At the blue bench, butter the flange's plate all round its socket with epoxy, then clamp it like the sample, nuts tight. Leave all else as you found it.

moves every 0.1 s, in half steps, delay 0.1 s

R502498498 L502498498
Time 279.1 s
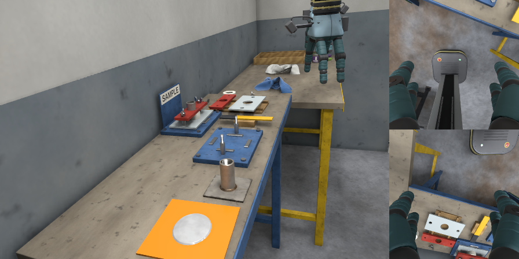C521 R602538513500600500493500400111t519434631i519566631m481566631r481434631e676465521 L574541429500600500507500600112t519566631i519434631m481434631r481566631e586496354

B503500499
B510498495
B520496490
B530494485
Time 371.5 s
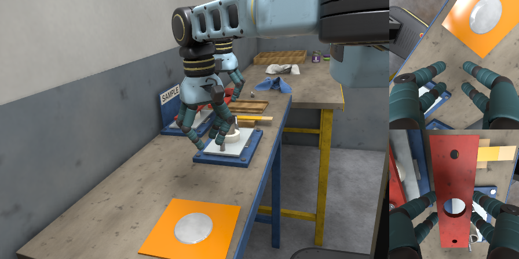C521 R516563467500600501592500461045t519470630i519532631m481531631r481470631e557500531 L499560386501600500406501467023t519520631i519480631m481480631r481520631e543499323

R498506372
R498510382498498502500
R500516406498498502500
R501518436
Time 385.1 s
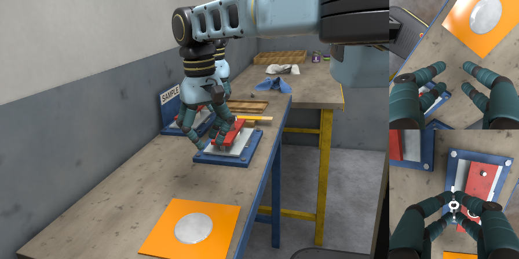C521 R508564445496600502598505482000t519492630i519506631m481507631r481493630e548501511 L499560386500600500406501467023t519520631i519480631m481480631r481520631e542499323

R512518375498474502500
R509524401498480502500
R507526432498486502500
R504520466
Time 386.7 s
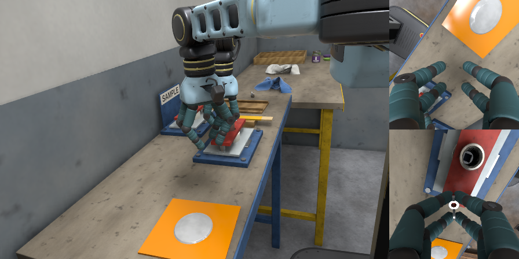C521 R509569425495600500600505496000t519492630i519506631m481507631r481493630e545504494 L499560386501600500406501467023t519520631i519480631m481480631r481520631e542499324

R502502502500498492500
R502504502502498490500
R502506502502498490500
R502510502
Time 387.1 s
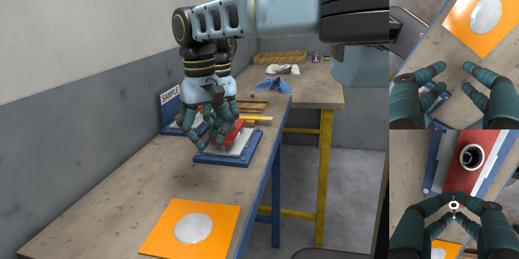C521 R509570425500600501600500497000t519492630i519506631m481507631r481493630e545506492 L499560386501600500406501467023t519520631i519480631m481480631r481520631e542499324

R502514502500500498500
R504518502
R504518502500508500500
R502514502500540500500
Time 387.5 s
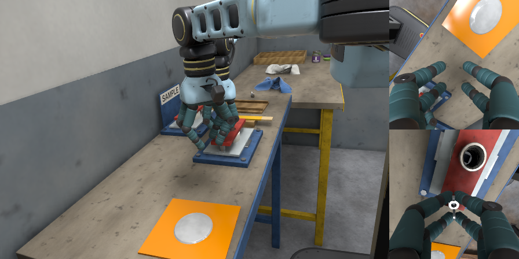C521 R509572425501600501600499496000t519492630i519506631m481507631r481493630e545507491 L499560386500600500406501467023t519520631i519480631m481480631r481520631e542499324

R500506502500576502500
R502502504500604502500t500513494i500478487m500477486
R502502504500614502500
R502502504502616500500
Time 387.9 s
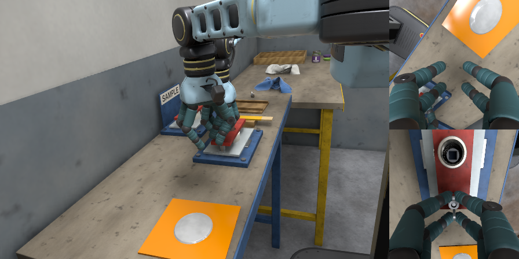C521 R509573425501600500585500447000t519492630i519506631m481507631r481493630e545507492 L499560386500600500406501467023t519520631i519480631m481480631r481520631e542499324

R502502504502612500500
R502502504500580500500
R502502502500542500500
hold
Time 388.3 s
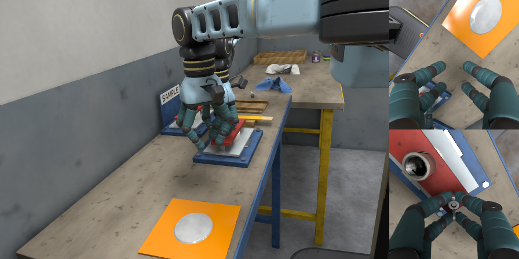C521 R509573425501600500549500413000t519492630i519506631m481507631r481493630e545507491 L499560386501600500406501467023t519520631i519480631m481480631r481520631e542499324

R504502502
hold
Rt500510495i500483491m500483490r500517491
Rt500504498i500494497m500494497r500506497
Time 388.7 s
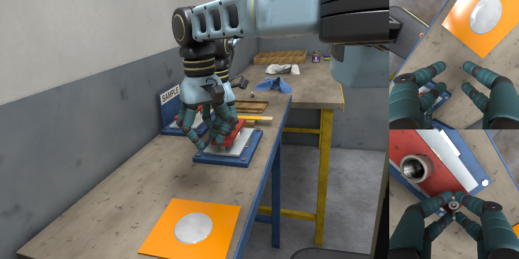C521 R509573425501600501548500412000t519492630i519506631m481507631r481493630e545507491 L499560386501600500406501467023t519520631i519480631m481480631r481520631e542499324

Rt500499500i500501500m500501500r500499500
Rt500497500i500503500m500503500r500497500
Rt500495500i500505500m500505500r500495500
Rt500487500i500515500m500513500r500487500
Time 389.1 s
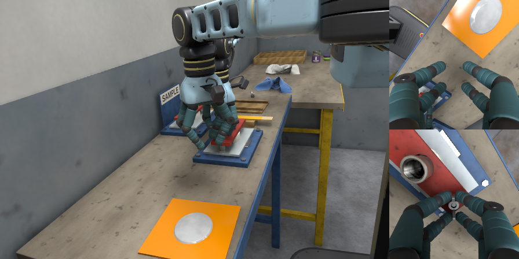C521 R509573425501600501548500412004t519489630i519509631m481510631r481490631e545507491 L499560386501600500406501467023t519520631i519480631m481480631r481520631e542499324

R502498502t500489501i500513500
Rt500493501i500509500m500508500r500492500
hold
hold
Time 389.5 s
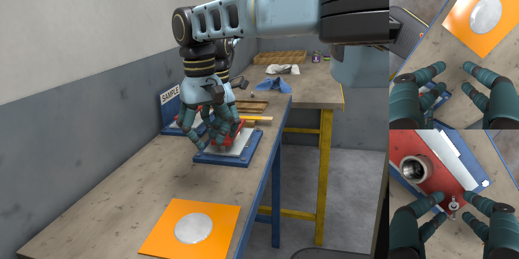C521 R509573425501600501548500412026t519478631i519521631m481521631r481480631e545507491 L499560386500600500406501467023t519520631i519480631m481480631r481520631e542499324

hold
hold
R504478504
R507458512500498500500
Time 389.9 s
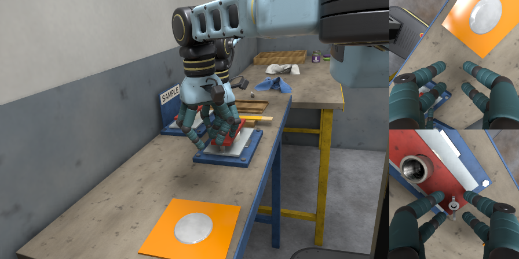C521 R509573425501600501548500412026t519479631i519521631m481521631r481479631e545506491 L499560386501600500406501467023t519520631i519480631m481480631r481520631e542499324

R516446541500492500500
R526450575500482500500t500499500i500501500m500501500r500499500
R535460606500476500500
R540472622500472500500
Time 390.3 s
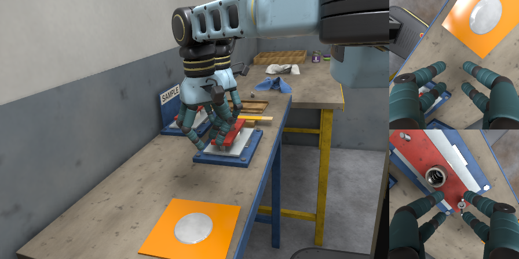C521 R512564435500600501555500416027t519478631i519522631m481521631r481479631e546501503 L499560386501600501406501467023t519520631i519480631m481480631r481520631e542499324

R542480628500470500500
R542486628500470498500
R544490628500470498500
R542492628502470498500
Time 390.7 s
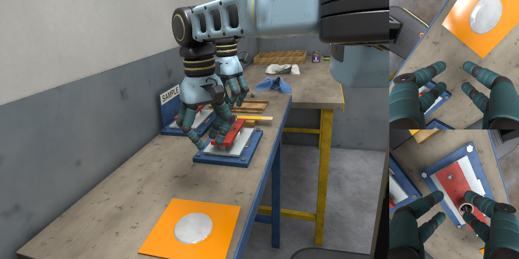C521 R519561457500600500569500427028t519478631i519522631m481522631r481479631e554499525 L499560386501600501406501467023t519520631i519480631m481480631r481520631e543499323

R544494628502470498500
R542496630502470498500e579496594
R544498630502470498500
R542498630502470498500
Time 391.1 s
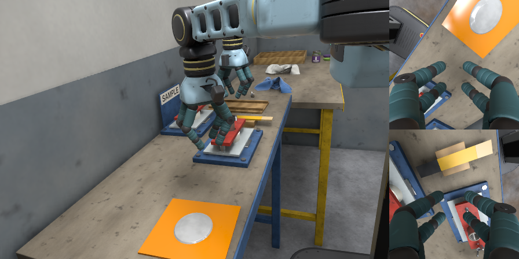C521 R526561479500600500580500441028t519478631i519522631m481522631r481479631e568499543 L499560386501600501406501467023t519520631i519480631m481480631r481520631e543499323

R544500630502470498500
R542500630502470500500
R542502628500470500500
R542502628500470500500
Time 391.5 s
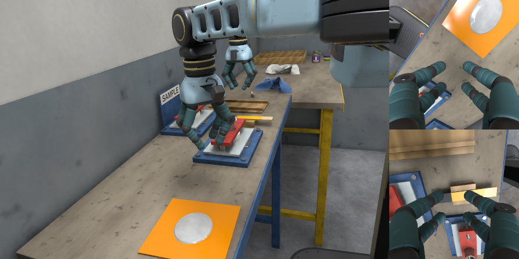C521 R533561501500600500590500456028t519478631i519522631m481522631r481479631e587501556 L499560386501600500406501467023t519520631i519480631m481480631r481520631e542499323

R542504628502470498500
R544504628502470498500
R544506628502470498500
R542510628502470500500
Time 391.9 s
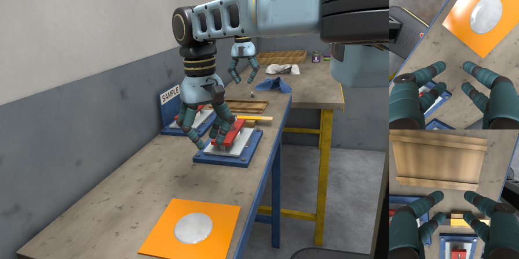C521 R540561523500600499596500473028t519478631i519522631m481522631r481479631e607505561 L499560386501600500406501467023t519520631i519480631m481480631r481520631e542499323

R542514628502470500500
R542516628502470500500
R542522628502470500500
R542528624502470500500
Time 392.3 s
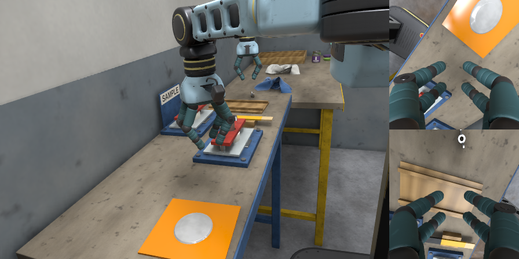C521 R547564545500600499600500490028t519478631i519522631m481522631r481479631e622508561 L499560387500600500406501467023t519520631i519480631m481480631r481520631e542499323

R540540616502472500500
R535550602502476500500
R528554575502482500500
R516550545
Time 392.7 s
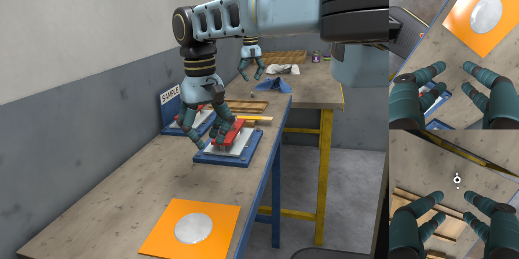C521 R553572563500600499600500505028t519478631i519522631m481522631r481479631e629509560 L499560387500600500406501467023t519520631i519480631m481480631r481520631e542499323

R509534520
R504516508502498500500
hold
hold
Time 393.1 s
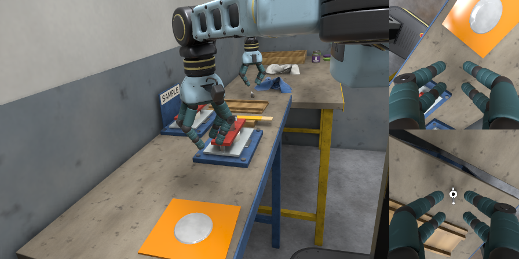C521 R554576565500600500600500507028t519478631i519522631m481522631r481479631e629509560 L499560387500600500406501467023t519520631i519480631m481480631r481520631e542499324

hold
hold
hold
R502498496
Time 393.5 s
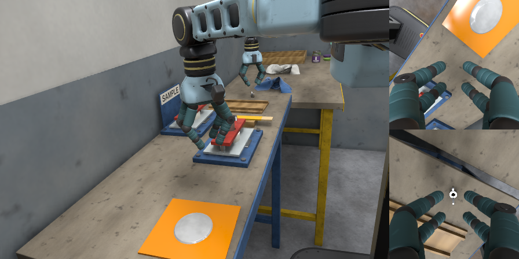C521 R554576566500600500600500507028t519478631i519522631m481522631r481479631e629509560 L499560387500600500406501467023t519520631i519480631m481480631r481520631e542499324

hold
R500498496
hold
R500500498
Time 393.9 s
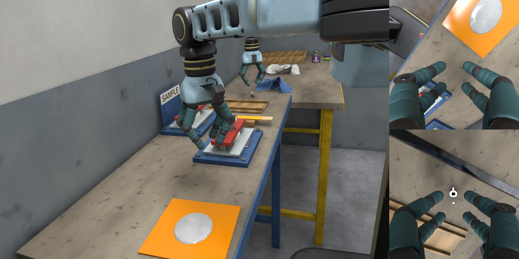C521 R554576565500600500600500507028t519478631i519522631m481522631r481479631e629509560 L499560387500600500406501467023t519520631i519480631m481480631r481520631e542499324

R502500498
hold
R502508498t500505500i500495500m500495500r500504500 L504496510
R502524498 L509490530
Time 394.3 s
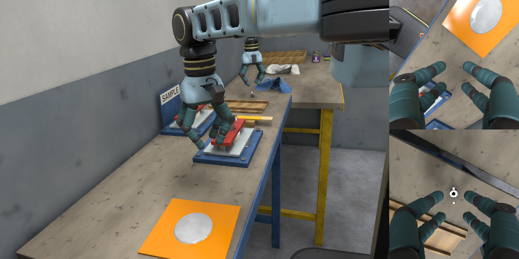C521 R554576565500600500600500507027t519478631i519522631m481521631r481479631e629510560 L499559387500600500406501467023t519520631i519480631m481480631r481520631e542499324

R500542496t500502499i500497499m500498499r500502499 L517488561
R500552498t500507498i500489497m500490497r500511497 L524488591
R500552498t500503499i500496499m500497499r500503499 L531494613
R502546500t500508498i500490497m500490497r500509497 L534498623e432454587
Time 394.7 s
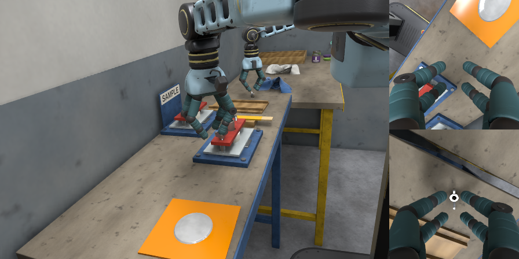C521 R553584565501600500600500507012t519485630i519513630m481514629r481486629e627510560 L502558400500600500406500467023t519520631i519480631m481480631r481520631e534494331

R502530498t500502501i500498502m500499502r500501502 L534506623
R504516498t500502501 L534516617
Rt500501501i500499502m500500502r500500502 L529528595
Rt500503501i500496501m500497501r500503501 L519538565
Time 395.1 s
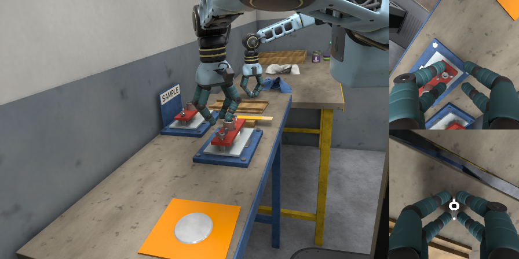C521 R553589565500600500600500507007t519488631i519511631m481512631r481488630e626511560 L507559419500600499406500467023t519520631i519480631m481480631r481520631e526488344

Rt500504500i500495500m500496500r500504500 L512534533
Rt500504500i500495500m500495500r500504500 L505520512
Rt500501500i500499500m500495500r500505500
Ri500497499m500499500r500501500
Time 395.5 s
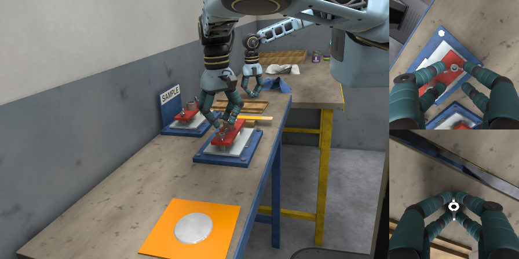C521 R553589565500600500600500507001t519490631i519508632m481509631r481491631e627511560 L509565425501600500406500467023t519520631i519480631m481480631r481520631e521489352

Rt500507497i500488495m500491496r500509496 L502500498
Rt500513494i500480489m500483490r500518490
R500488498t500516491i500476485m500477486r500523486
R500468496m500478487r500522487
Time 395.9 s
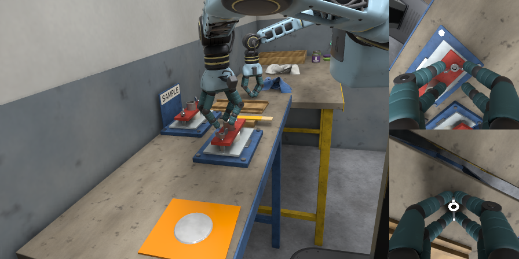C521 R553588565500600500600500507000t519492631i519506631m481507630r481492630e627511560 L509565425500600500406501467023t519520631i519480631m481480631r481520631e521489352

R497442486500498500500m500479488r500521488
R495418470500492500500t500514493i500477487
R487408445500484500500
R478414419500476500500
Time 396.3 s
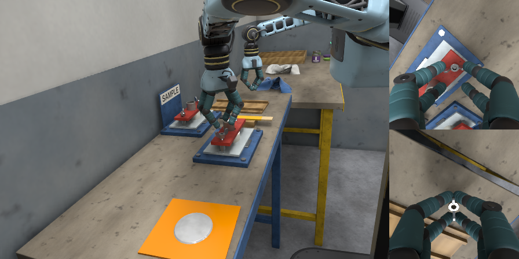C521 R553579562500600500600500510000t519492630i519506631m481507630r481493630e628510560 L509565425500600500406501467023t519520631i519480631m481480631r481520631e521489352

R471430395500470500500
R466446381500466500500
R466460373500462500500
R466472369500462498500
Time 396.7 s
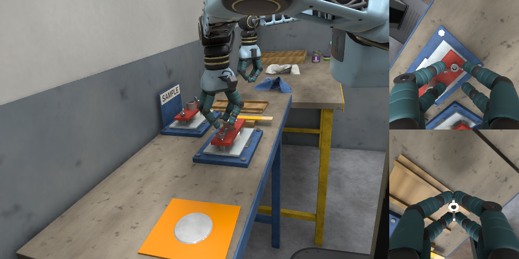C521 R547566542500600501595500530000t519492630i519506631m481507630r481493630e621509561 L509565425501600500406501467023t519520631i519480631m481480631r481520631e521489352

R466480367500460498500e408490500 Le500500498
R464488368498460500500e396488493
R464492368498460500500
R466496367498462500500
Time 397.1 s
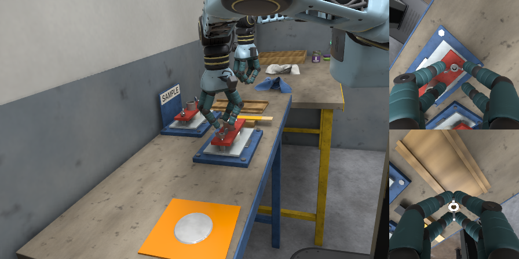C521 R540563520500600501586499552000t519492630i519506631m481507630r481493630e604507561 L509565425500600500406500467023t519520631i519480631m481480631r481520631e521489352

R466498367498462500500
R466500367498462500500
R464502368498460500500
R464502366498460500500e381494434
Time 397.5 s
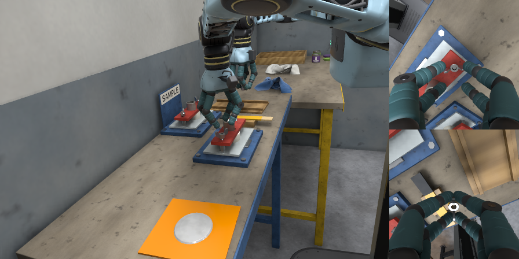C521 R534563498501600501572499570000t519492630i519506631m481507630r481493630e584506555 L509565425500600500406500467023t519520631i519480631m481480631r481520631e521489352

R464504368498460502500
R466506367498462502500
R466510369498462502500
R468514375498464500500
